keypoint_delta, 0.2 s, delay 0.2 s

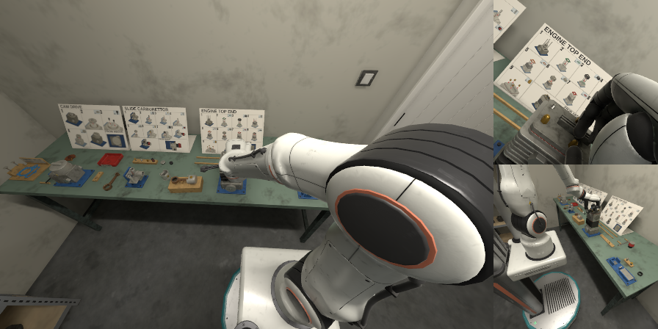R -61 600 534, -1 95 30, -2 -30 95, 4, tips 24 48 154, 25 85 156, 9 62 105, -14 57 93, -30 56 84. Base. Head 3 49. Camera 1634, 0 76 65, 100 0 0

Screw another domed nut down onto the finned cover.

R499504500500498505501501497t500506500i500492500m501500500r500500500l500501500 B500500500
